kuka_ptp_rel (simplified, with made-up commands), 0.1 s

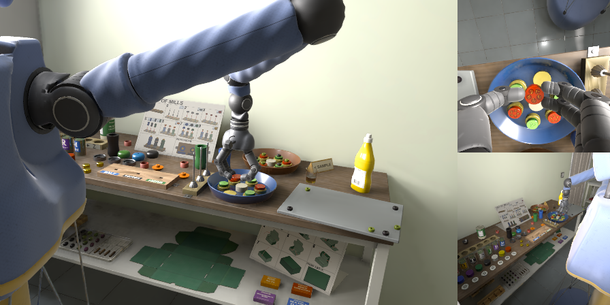R joints 9 115 -22 133 -65 10 62, 427 -585 76, 1 0 -100, 40 92 0, 27, tips 0 -27 159, 15 22 160, -15 24 160. Torso joints 548. Base. Camera -792 -680 577, 94 10 -32, 12 -99 5

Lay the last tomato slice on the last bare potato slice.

PTP_REL {A1 -0.72, A2 -0.47, A3 0.68, A4 0.36, A5 -0.24, A6 -0.52, A7 0.88}
GRIP(23.9)
